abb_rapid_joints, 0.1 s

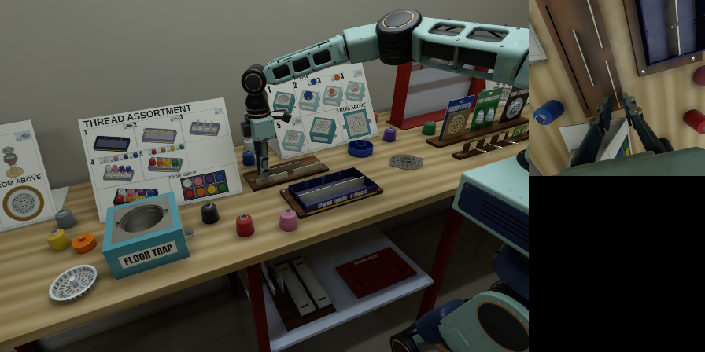R joints -10 82 65 57 -68 73 -28, 565 381 859, 0 2 -100, -100 0 0, 24. Torso joints 410. Base. Camera -217 626 1339, 81 -26 -52, -35 -93 -8
MoveAbsJ [-9.8,81.7,64.8,57.0,-67.9,73.3,-28.4], vmax, fine, tool0;
g_MoveTo 24.0;
Set_torso [410.2];
Set_base [0.0,0.0,0.0];

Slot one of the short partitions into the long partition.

MoveAbsJ [-10.1,82.9,64.0,56.5,-68.2,72.0,-28.7], vmax, fine, tool0;
Set_base [0.1,0.0,0.0];
